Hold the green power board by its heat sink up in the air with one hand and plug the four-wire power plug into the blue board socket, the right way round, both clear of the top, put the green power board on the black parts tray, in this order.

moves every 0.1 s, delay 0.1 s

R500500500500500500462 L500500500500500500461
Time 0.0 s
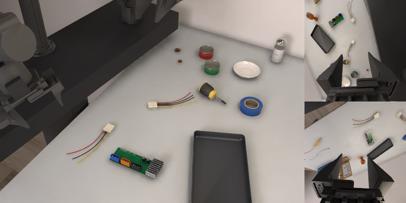C542 R449626376543589487579469553075 L498617459494587451437535569075

R511505500499493501500 L502509497502502499500
R528512500496483503500 L504523491505505498500
R546519498494472504500 L508535485508507497500
R557521496493463504500 L510542482510510496500
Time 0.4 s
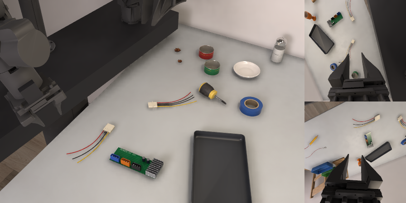C542 R455630377542591491573473563037 L499621456494588454440534572036

R561524494492458504500 L511542479510511495500
R562529495492454504500 L512540476510512494500
R558533498493452504500 L513537474510513494500
R551533502494451504500 L513535474510513493500
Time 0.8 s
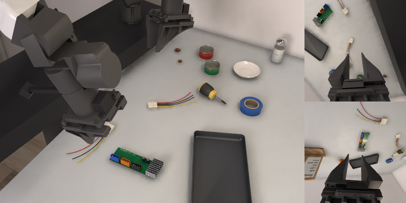C542 R474638374539592501537483591037 L502635450493593465450527582036

R546531504494450503500 L511535478511514493500
R540527505495450502500 L508534483512514494500
R535525505496450501500 L507532487512515495500
R531525506497449500500 L505530490513515495500
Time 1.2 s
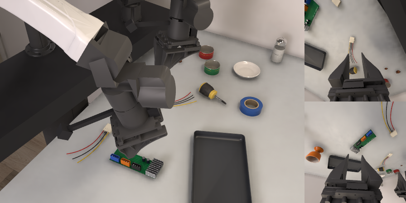C542 R493650374529594516469493595037 L506650441495598481469517593036

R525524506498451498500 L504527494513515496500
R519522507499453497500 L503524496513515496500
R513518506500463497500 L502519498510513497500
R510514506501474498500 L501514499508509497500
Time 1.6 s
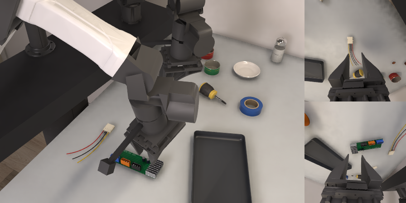C542 R502657375519594527420499560037 L508659439498600496487504599036

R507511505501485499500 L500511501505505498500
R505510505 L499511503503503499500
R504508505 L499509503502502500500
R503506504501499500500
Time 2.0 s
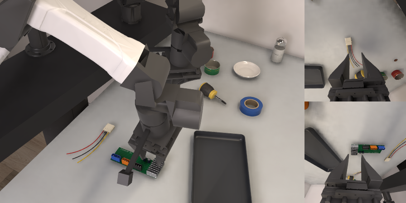C542 R504661376515594530411500545037 L508663439500600500492500600036

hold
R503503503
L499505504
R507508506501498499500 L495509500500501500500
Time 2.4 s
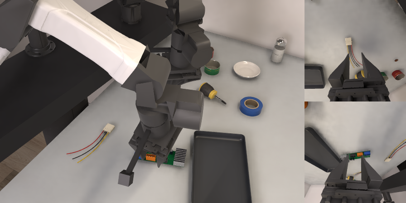C542 R504661376515594530411500545037 L508663439500600500492500600036

R517519511501494496500 L486519493496502501500
R521528515501492495500 L482526489494502502500
R515531516501493496500 L484529491495502502500
R508527514501495498500 L490525495
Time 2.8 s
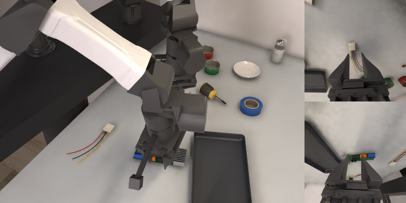C542 R508668379517593531408503540037 L504669435499600494494506600036

R503520510501498500500 L494519499
R498515508 L495513502
R496513506 L496510504
L496508504
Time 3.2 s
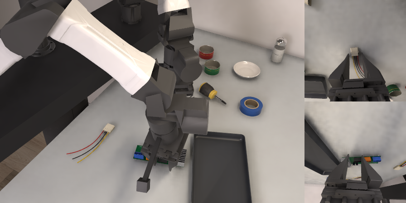C542 R511672382518593532408505538037 L503674434500600492495508600036

R495510505
hold
hold
hold
R505497505501496501500
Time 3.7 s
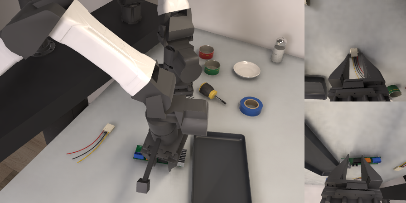C542 R511673382518593532407505538037 L503674434500600492495508600036

R514488507501490501500
R524484512500485500500
R528489517500483500500
R518505517501488501500
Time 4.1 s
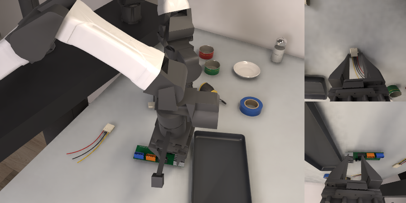C542 R516668384514593533404505526037 L503674434500600492495508600036

R506519514501494502500
R497522509 L496506503
R497518507
R497514506
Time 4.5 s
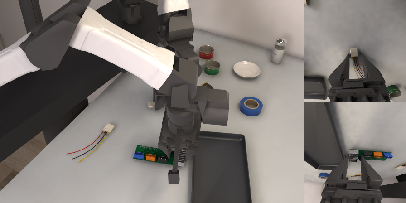C542 R520671387511593534402505519037 L503674434500600492495508600036

R496513505
hold
R495511504
hold
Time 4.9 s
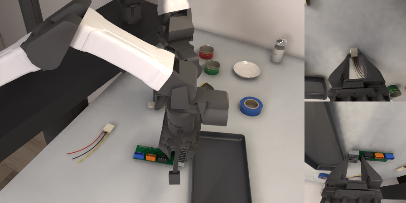C542 R520672388512593534402506519037 L503674434500600492495508600036

hold
R496510504501500503463 L496506503501500501464
hold
hold
